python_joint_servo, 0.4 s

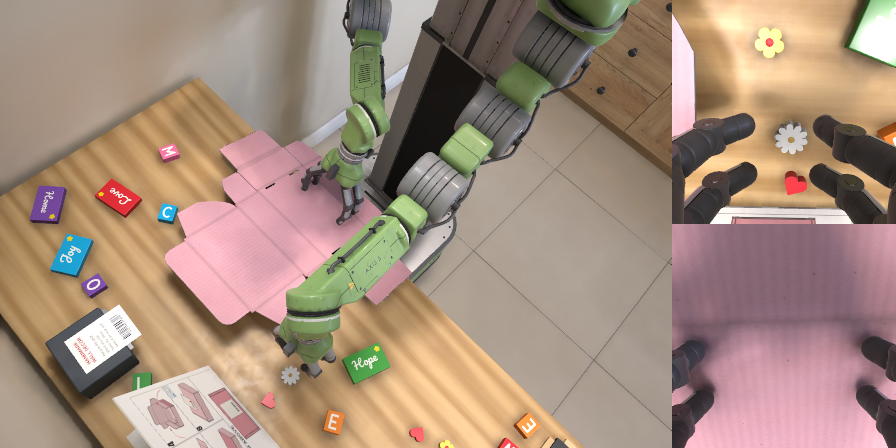R joints -43 -45 76 70 22 -107 -14, 381 11 20, 30 1 -95, 0 100 1, 100, tips 19 -58 147, 18 58 146, -18 58 147, -18 -58 147. L joints 4 50 18 31 42 -123 -51, 682 238 99, 0 1 -100, -1 100 1, 36, tips 18 26 147, 18 -27 146, -18 -26 146, -18 26 146. Torso joints 713. Base. Camera 909 369 1140, -39 -24 -89, -71 70 13
right.servo_j([-0.744, -0.785, 1.331, 1.221, 0.391, -1.862, -0.248])
right.gripper.move(0.100)
right.move_thumb(0.019, -0.058, 0.147)
right.move_index(0.018, 0.058, 0.146)
right.move_middle(-0.018, 0.058, 0.147)
right.move_ring(-0.018, -0.058, 0.147)
left.servo_j([0.063, 0.865, 0.319, 0.539, 0.732, -2.140, -0.887])
left.gripper.move(0.036)
left.move_thumb(0.018, 0.026, 0.147)
left.move_index(0.018, -0.027, 0.146)
left.move_middle(-0.018, -0.026, 0.146)
left.move_ring(-0.018, 0.026, 0.146)
torso.move(0.713)
base.move(0.000, 0.000, 0.000)

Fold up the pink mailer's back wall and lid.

right.servo_j([-0.879, -0.882, 1.223, 1.374, 0.076, -1.637, -0.185])
right.move_thumb(0.018, -0.057, 0.147)
right.move_index(0.018, 0.059, 0.147)
right.move_ring(-0.018, -0.059, 0.147)
left.servo_j([0.040, 0.871, 0.316, 0.544, 0.735, -2.147, -0.861])
left.gripper.move(0.050)
left.move_thumb(0.018, 0.035, 0.147)
left.move_index(0.018, -0.035, 0.146)
left.move_middle(-0.018, -0.035, 0.146)
left.move_ring(-0.018, 0.035, 0.146)
torso.move(0.709)
